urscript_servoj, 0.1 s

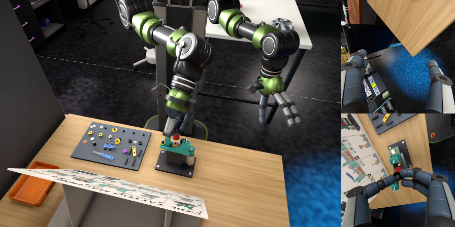R joints -43 20 80 -39 -77 -118, 541 102 1025, 9 -1 -100, -95 31 -9, 8, tips 0 -13 129, 12 12 131, -12 12 130. L joints 29 -16 118 0 -97 0, 413 404 1008, 61 33 -72, -63 -34 -69, 126, tips 0 75 145, 12 -74 147, -12 -74 147. Torso joints 816. Base. Camera 952 165 1533, -68 -13 -72, -20 98 1
servoj([-0.7498, 0.3534, 1.3948, -0.6789, -1.3452, -2.0561]) # right
rq_move(238) # right
set_thumb([0.000, -0.013, 0.129]) # right
set_index([0.012, 0.012, 0.131]) # right
set_middle([-0.012, 0.012, 0.130]) # right
servoj([0.5020, -0.2867, 2.0588, -0.0020, -1.7001, -0.0034]) # left
rq_move(0) # left
set_thumb([0.000, 0.075, 0.145]) # left
set_index([0.012, -0.074, 0.147]) # left
set_middle([-0.012, -0.074, 0.147]) # left
set_torso([0.816])
set_base([0.000, 0.000, 0.0000])

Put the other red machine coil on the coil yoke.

servoj([-0.7502, 0.3505, 1.3438, -0.6868, -1.3015, -2.0198]) # right
rq_move(255) # right
set_thumb([0.000, -0.010, 0.128]) # right
set_index([0.012, 0.009, 0.129]) # right
set_middle([-0.012, 0.010, 0.129]) # right
servoj([0.5030, -0.2863, 2.0581, -0.0016, -1.6998, -0.0043]) # left
set_base([0.000, 0.000, 0.0001])
